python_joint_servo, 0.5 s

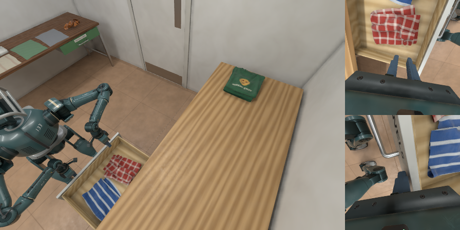R joints 70 24 -102 128 50 -89 17, 297 -43 736, 23 1 -97, 97 1 23, 0. L joints 102 62 -99 124 87 -84 -28, 407 241 897, 18 -1 -98, -98 0 -18, 22. Torso joints 298. Base. Camera 1070 137 1902, -35 46 -82, 82 56 -4
right.servo_j([1.214, 0.412, -1.784, 2.230, 0.875, -1.562, 0.294])
right.gripper.move(0.000)
left.servo_j([1.787, 1.090, -1.721, 2.161, 1.526, -1.460, -0.496])
left.gripper.move(0.022)
torso.move(0.298)
base.move(0.000, 0.000, 0.000)

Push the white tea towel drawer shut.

right.servo_j([1.233, 0.419, -1.787, 2.178, 0.823, -1.536, 0.270])
left.servo_j([1.786, 1.089, -1.721, 2.158, 1.526, -1.459, -0.498])
